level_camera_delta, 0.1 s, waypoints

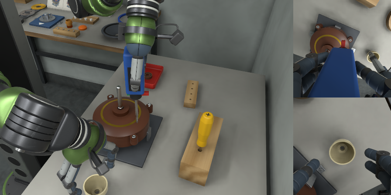R -120 509 317, 0 100 0, -76 1 -65, 76, tips 0 -47 146, 12 46 147, -12 46 146. L -23 342 455, -10 99 7, -4 6 -100, 35, tips 0 24 143, 12 -28 146, -12 -28 146. Base. Camera 597, 0 66 75, 100 0 0

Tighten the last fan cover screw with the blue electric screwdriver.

R501501500500499500501t500500500i500500500m500500500 L520501557500504500486t500461478i500537484m500536485 B500500500
